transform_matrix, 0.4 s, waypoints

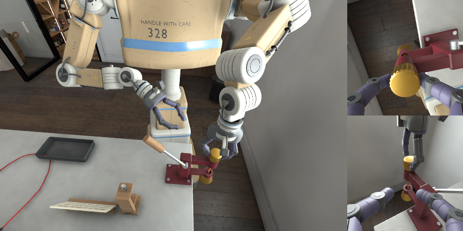R 354 -6 221, 58 70 -43, 77 -64 0, 32, tips 0 -25 146, 0 24 147. L 465 107 172, 0 0 -100, -35 -94 0, 31, tips 0 24 145, 0 -23 146. Base. Camera 724 -80 619, -71 11 -70, 11 99 4
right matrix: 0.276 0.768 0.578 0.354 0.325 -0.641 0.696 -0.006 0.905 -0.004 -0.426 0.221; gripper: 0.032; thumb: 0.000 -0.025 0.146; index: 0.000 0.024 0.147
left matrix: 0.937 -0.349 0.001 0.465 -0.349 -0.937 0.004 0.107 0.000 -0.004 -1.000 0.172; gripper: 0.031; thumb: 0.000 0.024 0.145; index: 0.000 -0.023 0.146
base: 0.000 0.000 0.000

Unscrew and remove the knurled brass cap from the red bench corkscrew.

right matrix: 0.276 0.768 0.578 0.354 0.325 -0.641 0.695 -0.006 0.905 -0.003 -0.426 0.221
left matrix: 0.868 0.497 -0.002 0.466 0.497 -0.868 0.001 0.107 -0.001 -0.002 -1.000 0.174; gripper: 0.016; thumb: 0.000 -0.006 0.130; index: 0.000 0.021 0.120
